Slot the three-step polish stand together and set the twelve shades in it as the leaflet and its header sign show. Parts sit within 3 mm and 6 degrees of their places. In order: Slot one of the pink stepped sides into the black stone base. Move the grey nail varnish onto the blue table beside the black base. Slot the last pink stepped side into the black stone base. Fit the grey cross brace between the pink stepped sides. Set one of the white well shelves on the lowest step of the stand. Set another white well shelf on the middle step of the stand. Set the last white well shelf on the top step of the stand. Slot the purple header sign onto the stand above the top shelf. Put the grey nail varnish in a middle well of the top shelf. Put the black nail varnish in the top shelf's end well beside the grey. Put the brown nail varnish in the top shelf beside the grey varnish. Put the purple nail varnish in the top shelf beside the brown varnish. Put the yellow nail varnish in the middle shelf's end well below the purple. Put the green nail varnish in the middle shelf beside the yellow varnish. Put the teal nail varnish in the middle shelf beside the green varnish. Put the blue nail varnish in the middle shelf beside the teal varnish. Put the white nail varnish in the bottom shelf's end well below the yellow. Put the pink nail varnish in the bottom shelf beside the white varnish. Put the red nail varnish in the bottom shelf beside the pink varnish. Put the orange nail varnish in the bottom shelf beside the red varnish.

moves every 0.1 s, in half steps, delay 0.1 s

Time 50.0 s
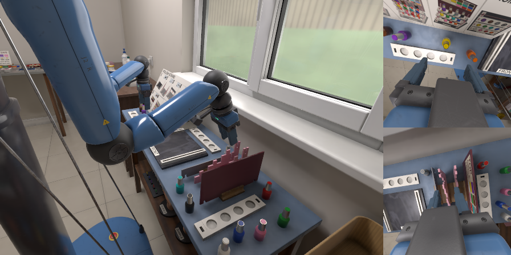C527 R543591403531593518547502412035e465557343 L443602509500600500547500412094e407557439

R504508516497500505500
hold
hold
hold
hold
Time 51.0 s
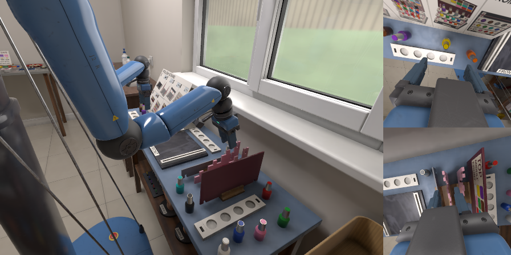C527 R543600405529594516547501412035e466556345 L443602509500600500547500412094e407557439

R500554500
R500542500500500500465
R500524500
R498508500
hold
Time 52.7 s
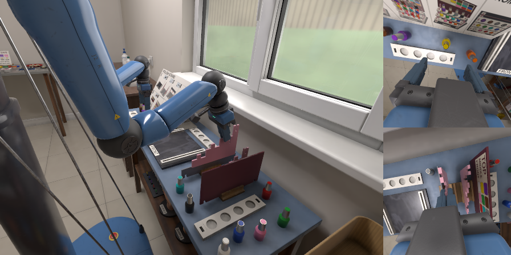C527 R538590412530594516546500411006e466556348 L443602509500600500547500412094e407557439

R439486582
R437498582
R435504581
R435510581
R437514582
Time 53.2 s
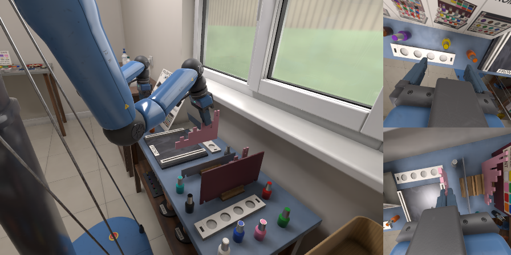C527 R520588434530594515546500411006e465553359 L443602509500600500547500412094e407557439

R437518580
R437518580
R437518580
R437516580
R437518580
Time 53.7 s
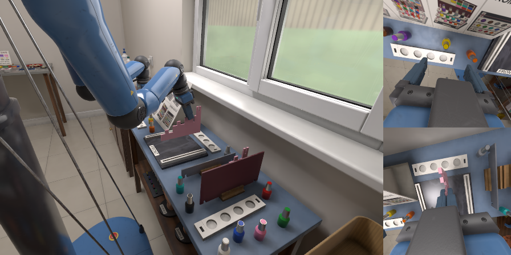C527 R503594457530594515546500411006e463548373 L443602509500600500547500412094e407557439

R437518580
R440516576
R445514570
R459512553
R473506535
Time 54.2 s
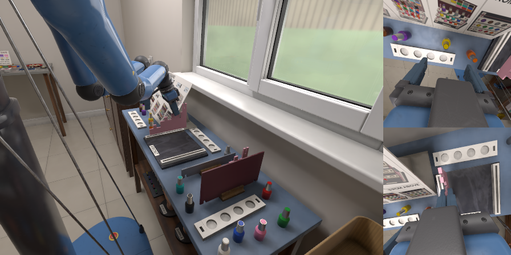C527 R487599478530594515546500411006e459537390 L443603509500600500547500412094e407557439

R488502517
hold
hold
hold
R502512500497500505500
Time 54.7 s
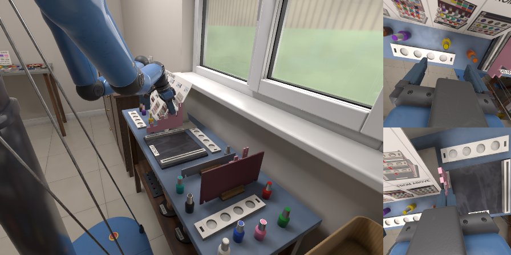C527 R485599481530594516546500411006e458535393 L443602509500600500547500412094e407557439

R502524500496500507500
R502524500497500507500
R502516500499500502500
R502510500
R500508502
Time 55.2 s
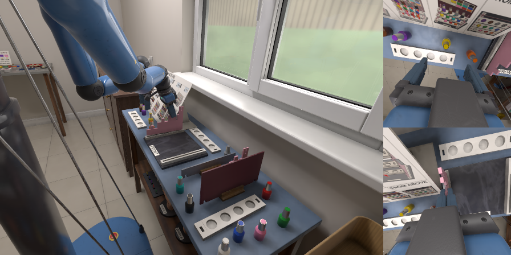C527 R485604481526596513547500411006e460533395 L443603509500600500547500412094e407557439

R498510499501500496500
R495510497504500493500
R495510497
R498508499
hold
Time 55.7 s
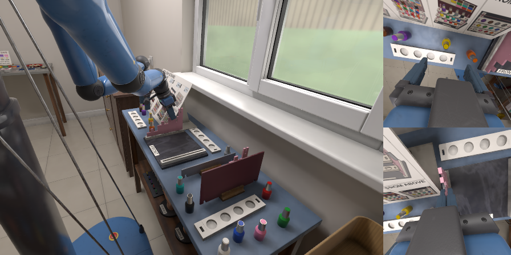C527 R485608481529594515546500411006e459533395 L443602509500600500547500412094e407557439

hold
R500500500500500500522
hold
hold
hold
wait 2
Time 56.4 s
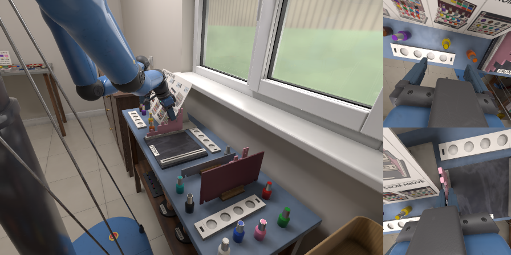C527 R485608481529594515547500411024e459533395 L443602509500600500547500412094e407557439

R500496498
R500480498
R501460498500500500514
R513436493500504498500
R526424482500510498500
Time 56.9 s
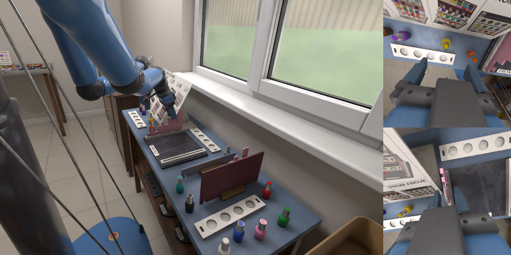C527 R485602480530594515546500411042e459536392 L443603509500600500547500412094e407557439

R547432464499520496500
R568450449501528494500
R582474440501532494500
R588492436499536494500
R586506437498536492500
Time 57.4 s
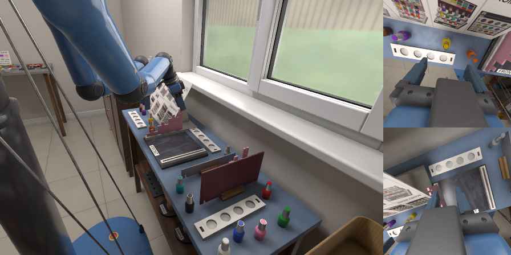C527 R501588468536593508525499403042e464540385 L443602509500600500547500412094e407557439

R584516437500534492500
R582524438500534492500
R580528438500534492500
R578534439498532492500
R577538441499532494500
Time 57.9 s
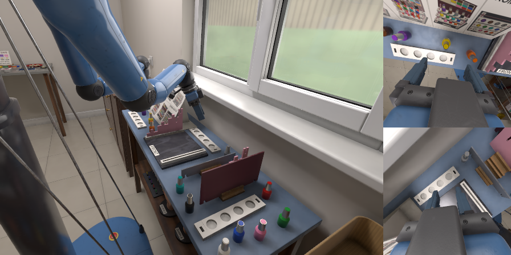C527 R524594451543590495492498400042e471543379 L443602509500600500547500412094e407557439

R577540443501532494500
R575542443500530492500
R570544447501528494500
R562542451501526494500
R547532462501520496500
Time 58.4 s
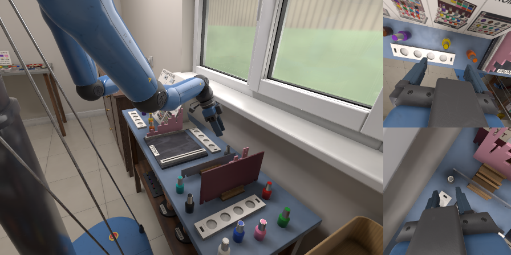C527 R545606436545588482464499407042e479541378 L443602509500600500547500412094e407557439

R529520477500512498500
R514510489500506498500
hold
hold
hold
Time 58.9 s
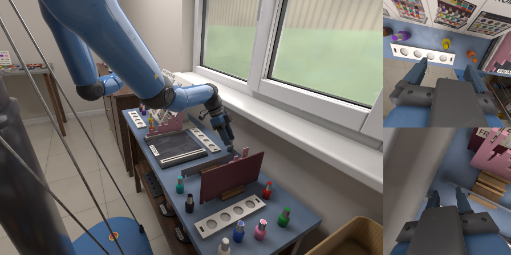C527 R550610431545587478456500410042e482539379 L443603509500600500547500412094e407557439

hold
hold
R499498502500494498500
R497496507499486496500
R496496509501478496500
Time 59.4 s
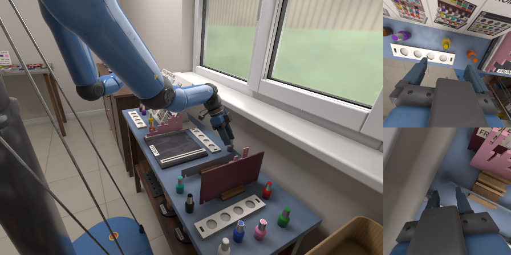C527 R550610431546586479459500409042e480541378 L443603509500600500547500412094e407557439

R494496510501472494500
R497494513501470494500
R502494518501468494500
R505496521498466492500
R507498523498466492500
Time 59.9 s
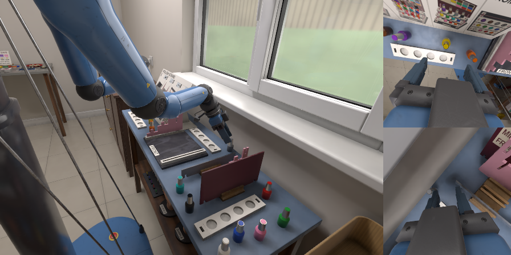C527 R550608435555583493485502401042e476545372 L443602509500600500547500412094e407557439

R510498524500468492500
R512500524501468494500
R512502524501466494500
R514504525500466492500
R517504527501470494500
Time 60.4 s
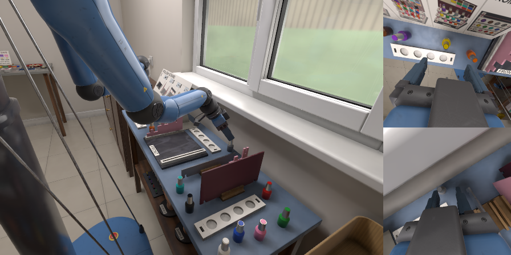C527 R553609442560579512518501402042e475547369 L443602509500600500547500412094e407557439

R520504526501472494500
R517502521501478496500
R511502514501486498500
R506500507
R502500501500498498500
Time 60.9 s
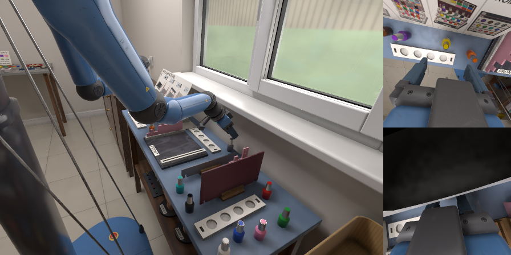C527 R557610448559577524537500407042e478546370 L443603509500600500547500412094e407557439

hold
R498498500500500500500
hold
R500502500
R500514500
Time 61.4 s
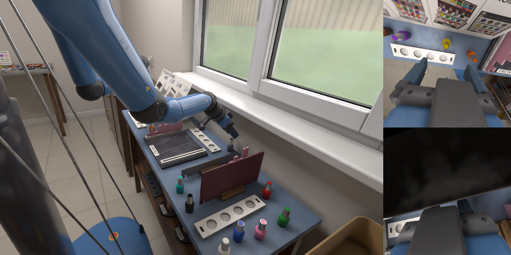C527 R557610448560577524537500407042e478546370 L443602509500600500547500412094e407557439

R500524500
R500534500
R500540500
R500536500
R500524500500500500460
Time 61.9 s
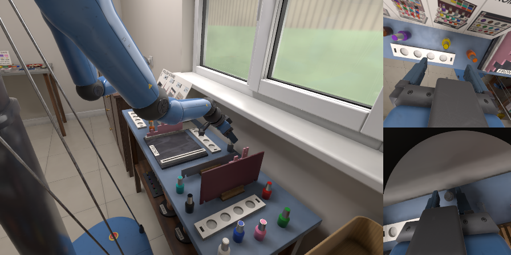C527 R557618448560577524537500407042e480544373 L443602509500600500547500412094e407557439

R498514499500500502460
R500506500500500500460
R500500500
R500498500500500500465
hold
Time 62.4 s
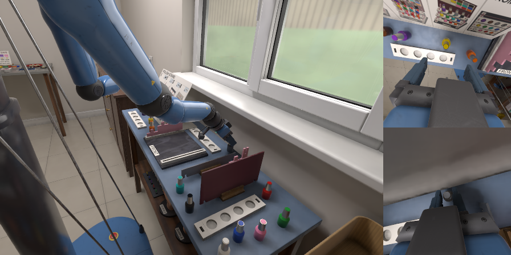C527 R557621448560577524537500407018e480543374 L443602509500600500547500412094e407557439

R500500500
hold
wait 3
R498500499
hold
hold
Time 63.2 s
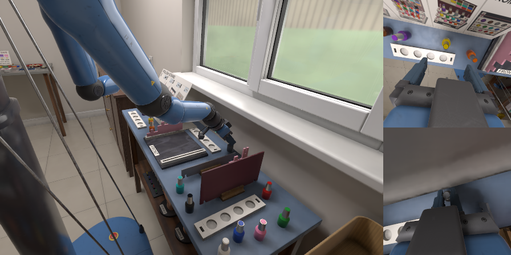C527 R557621448560577524537500407018e480543374 L443603509500600500547500412094e407557439

hold
R500478500
R497454497
R480434486
R463426472
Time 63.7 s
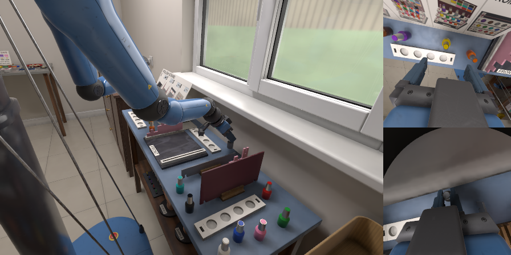C527 R555612447559577524537500407018e476547369 L443603509500600500547500412094e407557439

R441438456
R423458442
R415478436
R413492434
R413504434
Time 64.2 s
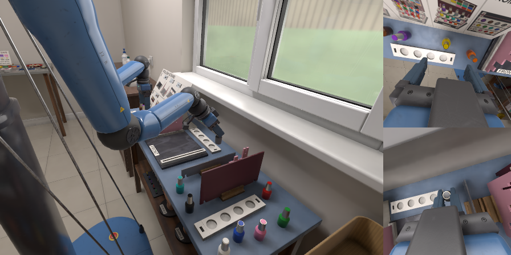C527 R535602432559577524537500407018e460556348 L443602509500600500547500412094e407557439

R413510434
R413518434
R415526436
R420538440
R428546447
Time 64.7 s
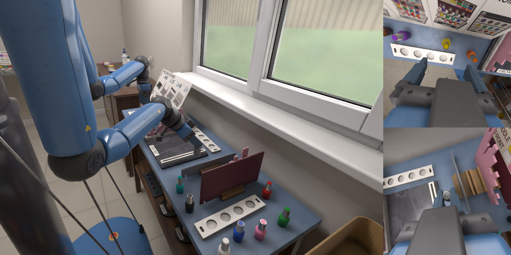C527 R511608414560577524537500407018e449558325 L443602509500600500547500412094e407557439

R448544461
R467534475
R485520487
hold
hold
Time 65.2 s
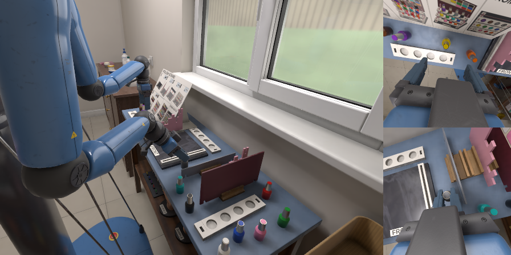C527 R503615408560577524537500407018e447557318 L443602509500600500547500412094e407557439

hold
hold
R500510500
R500522500
R500524500
R500520500500500500516
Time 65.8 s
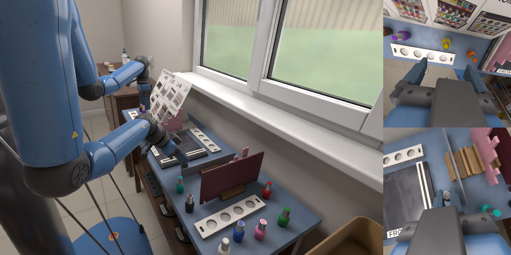C527 R503619408560577524537500407018e448557319 L443602509500600500547500412094e407557439

R500514500
R500506500
hold
hold
R500500500
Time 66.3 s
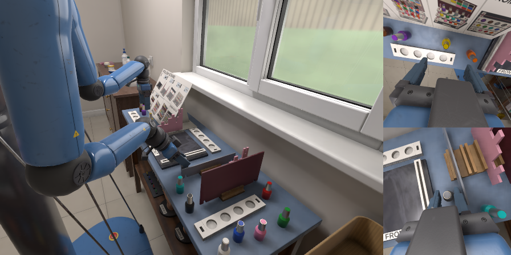C527 R503621408560577524537500407034e448557319 L443602509500600500547500412094e407557439

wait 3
R500480500
R504458499
R517440494497498505500
R537428489494498512500
R556432483492496518500
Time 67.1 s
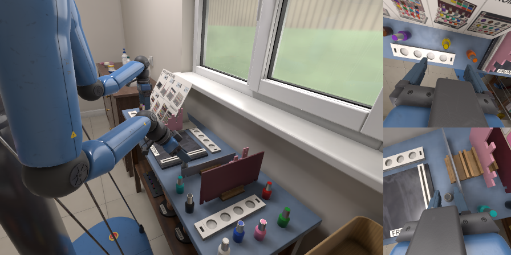C527 R506611407557579523538500408034e446557319 L443602509500600500547500412094e407557439

R571444479490494521500
R583458477487494524500
R587468476486494526500
R589472475487494526500
R589474475487494526500
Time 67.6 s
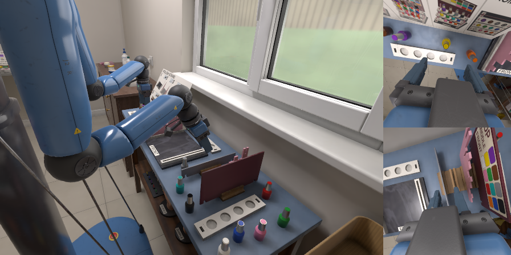C527 R527598401537591517543500410034e454558335 L443602509500600500547500412094e407557439

R584476474487494526500
R577478476487496524500
R559482482490496517500
R539488489494498510500
R517494494497500505500
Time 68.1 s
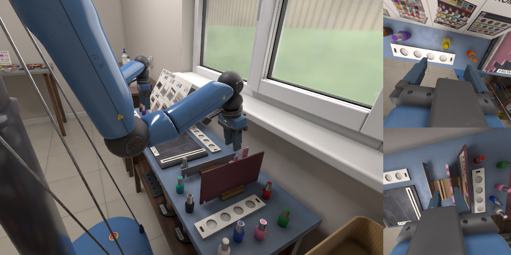C527 R547593395516598509548500412034e473554347 L443603509500600500547500412094e407557439

hold
hold
hold
R486494493
R470490484498500499500
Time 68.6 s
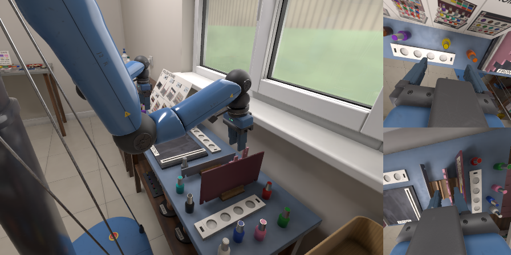C527 R548592395515598508547500412034e473554347 L443602509500600500547500412094e407557439

R451492474497500497500
R444496470497500495500
R451502474
R465506483
R484506491
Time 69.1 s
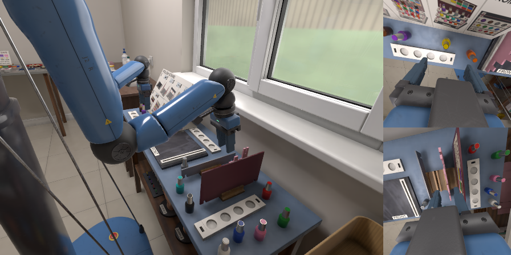C527 R535591388518598506547497412034e462557340 L443602509500600500547500412094e407557439

hold
hold
hold
R514496507500500502500
R530494516
